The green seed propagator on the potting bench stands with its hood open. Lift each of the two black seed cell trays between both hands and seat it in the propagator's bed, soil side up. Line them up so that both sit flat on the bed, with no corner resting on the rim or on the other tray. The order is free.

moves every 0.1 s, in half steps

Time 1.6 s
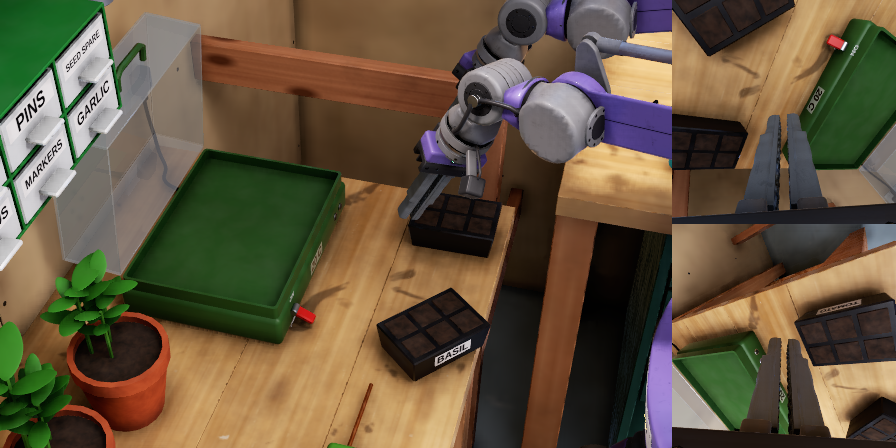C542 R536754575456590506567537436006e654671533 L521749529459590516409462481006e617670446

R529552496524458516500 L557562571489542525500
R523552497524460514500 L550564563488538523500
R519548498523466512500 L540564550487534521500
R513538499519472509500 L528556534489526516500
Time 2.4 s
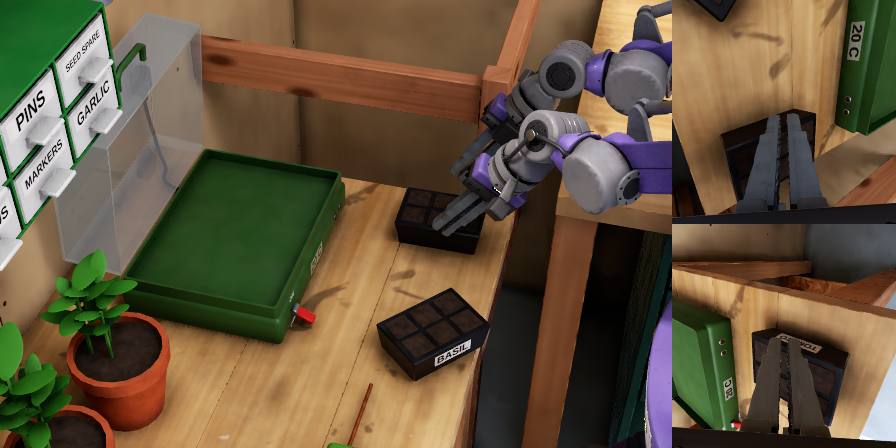C542 R541768574443581508577557473006e660672529 L532768543446581522420442517006e609670451

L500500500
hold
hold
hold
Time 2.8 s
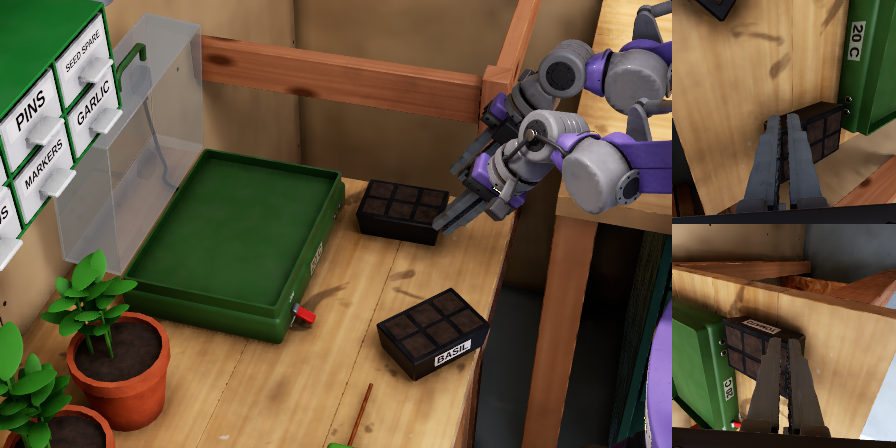C542 R541768574443582508577557473006e660672529 L532768543446581522420443517006e609670451

hold
R468502512 L468500512
R436502524 L437500526
R428504530 L428504530
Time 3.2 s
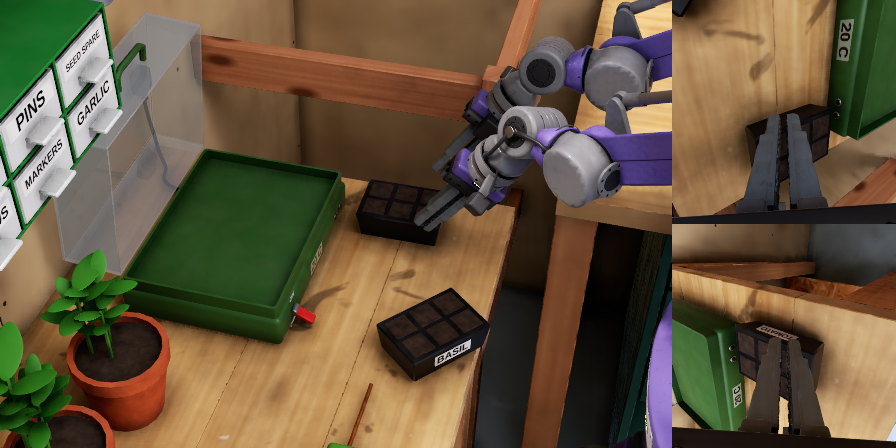C542 R532769578443582508577557473006e652670533 L524769547446581522420443517006e606670456

R441506524500498500500 L441506524
R469516509 L469516514
R491528500 L494528507500500500500
R498532496 L501534502
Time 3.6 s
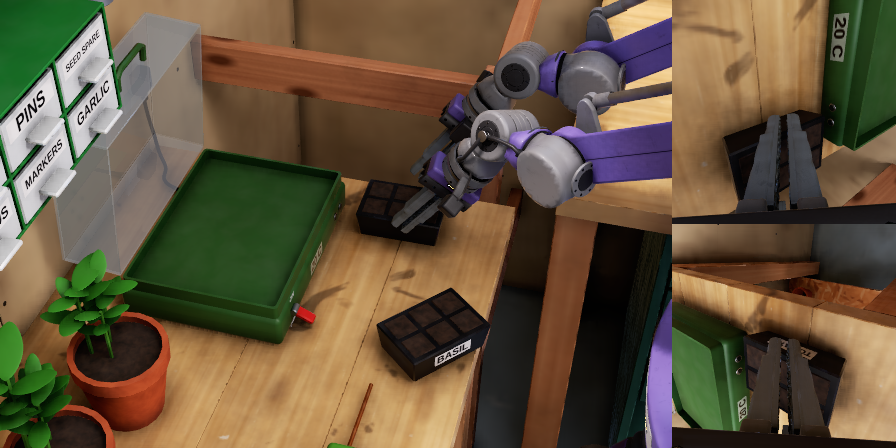C542 R526773580442581508578557474006e641669538 L518773550447582522420443517006e601671463

R498532496 L501532502
R499528494 L501526506
R499520492 L503520507
R499510492 L504512509
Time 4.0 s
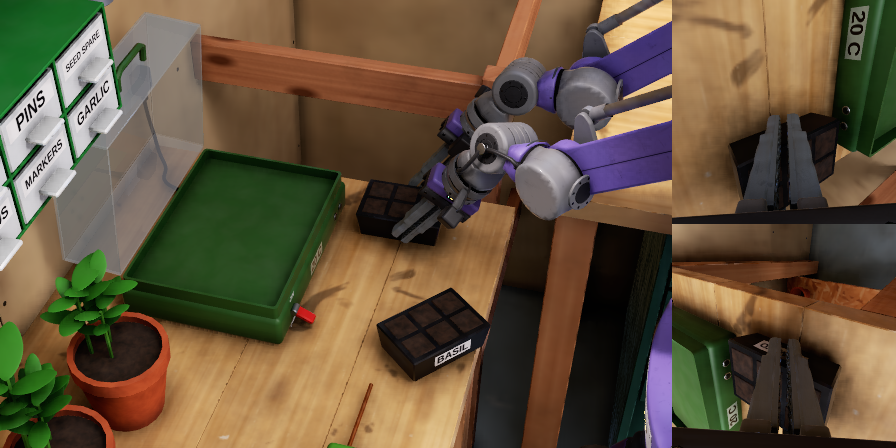C542 R526778578442581508578557474006e637670540 L518778551446582522420443517006e598672467

R498504490 L503504512
R498502490 L503502512
R498502490 L502500510
L503500507
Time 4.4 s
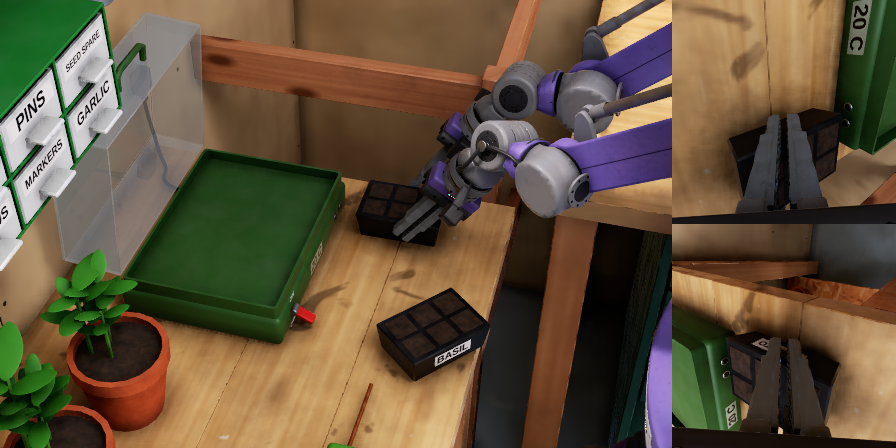C542 R525779577442581509577558474006e637670540 L519779552446582521420443517006e598672468

hold
hold
R499500498 L501500502
R500500504 L496500495
R491500510 L487500495
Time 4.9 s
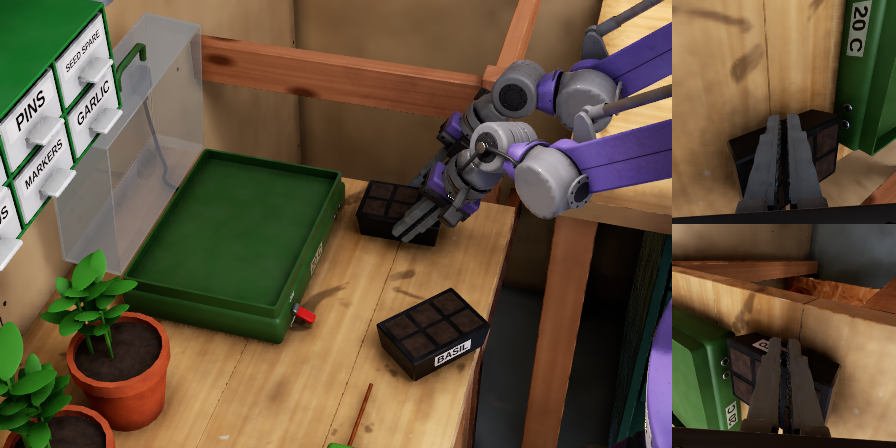C542 R525779577442581508578557474006e636670540 L518779552447582522420443517006e598672468

R481502511 L478500501
R476502506 L476500506
R481500502 L482500508
R488498499 L492500506
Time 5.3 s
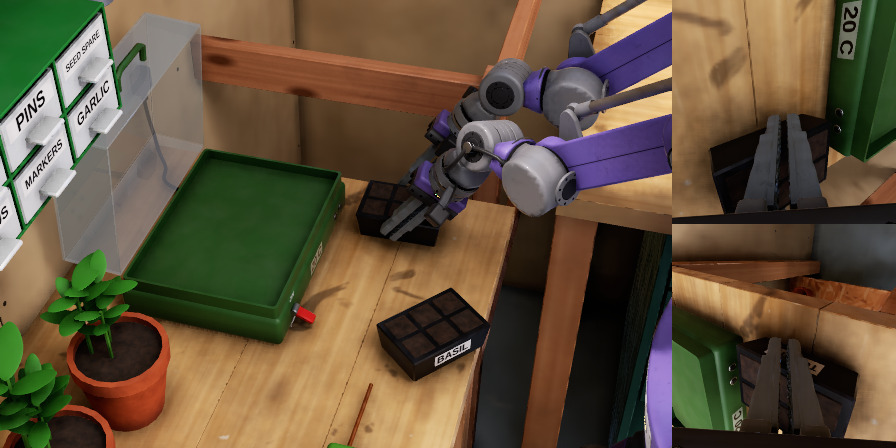C542 R521779579443581508578557474006e633670542 L514779553447582522420443517006e596673470

R496498495 L498500505
R499500492 L501500508
R499500492 L504500509
hold
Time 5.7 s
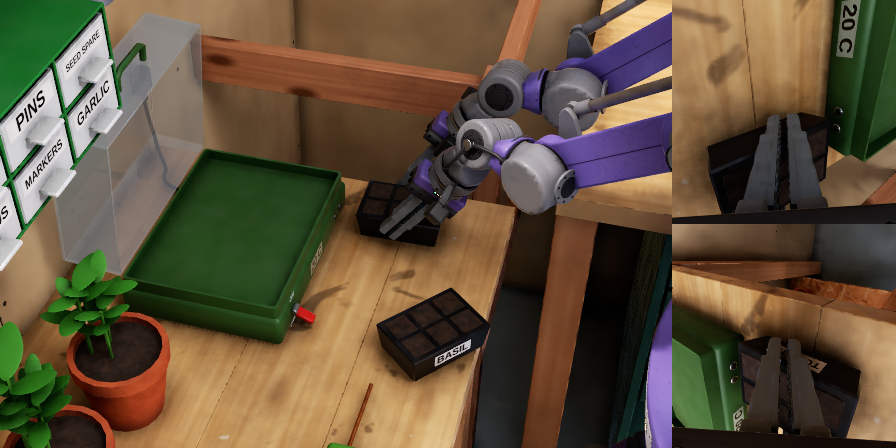C542 R521779578443581509578557474006e632670542 L514779553446582521420443517006e595673470

hold
R499482492 L502480510
R497458493 L501458508
R491434491 L495434509
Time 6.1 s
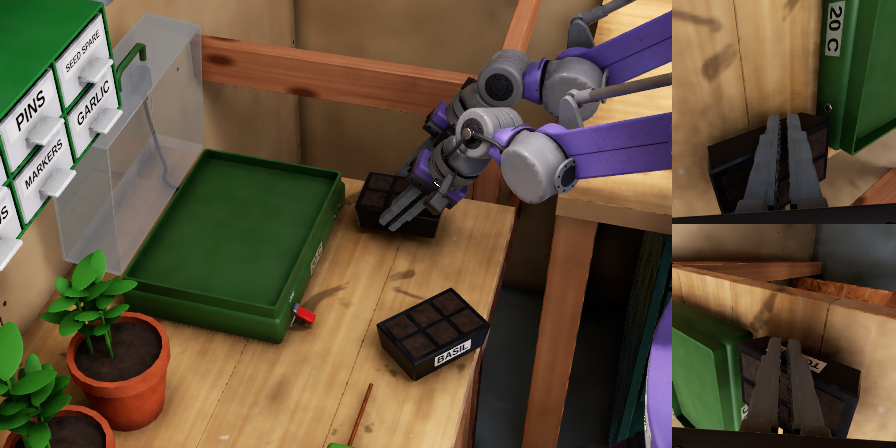C542 R520773578443582509578557474006e636670541 L513773554447582521419443517006e597672468

R481420491498500501500 L484418507
R457422491498502501500 L459420507503504501500
R430436489 L435436507
R410462489 L413462506
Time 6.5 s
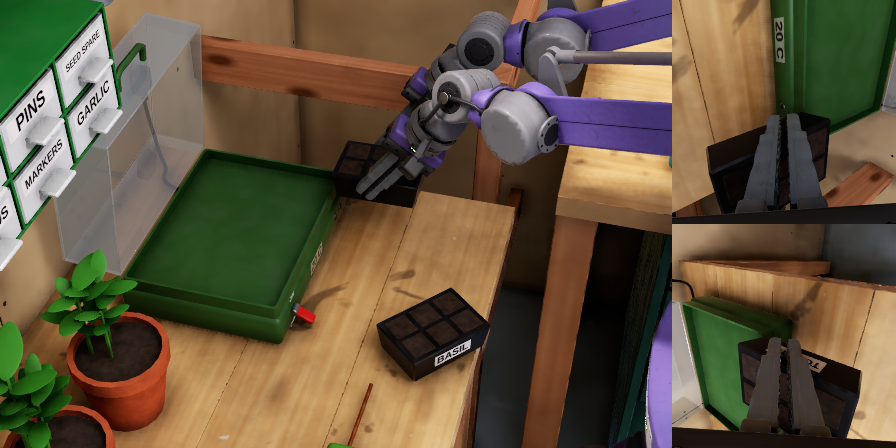C542 R510758578443582509577557473006e638670540 L503758553447582521420443518006e599672465

R399484490498500501500 L402484506
R395496490 L399496505502502499500
R396498487498500501500 L399498505
R396498487 L399498505503502501500
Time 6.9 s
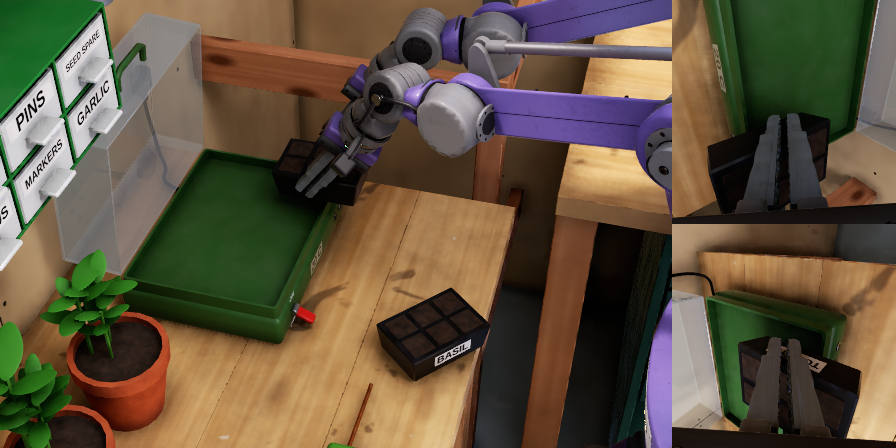C542 R488757577444582510578557472006e620672546 L480757553448582522419444518006e589675472

R397498489498500501500 L399498505
R399502488 L404500505501504502500
R407506488499500503500 L412506504
R430514489499500503500 L434514505
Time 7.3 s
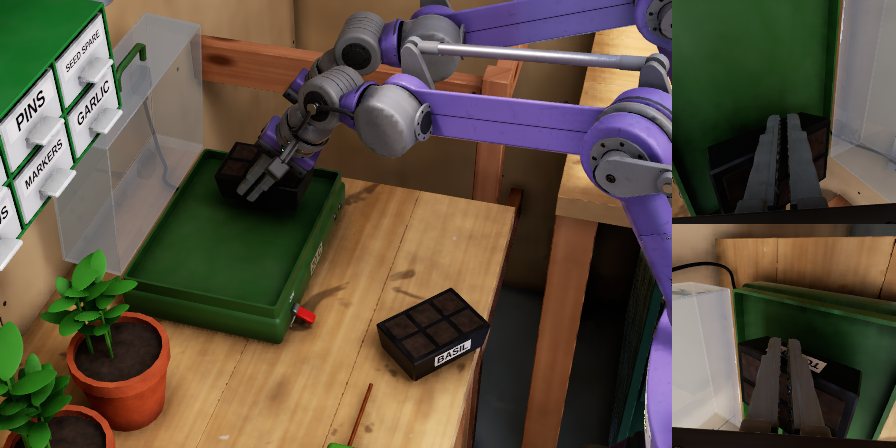C542 R469758577444582510577557472006e603679549 L462758552447582522420443520006e577682479

R457518491 L461518506503500501500
R478512490 L484512507
hold
L503500507
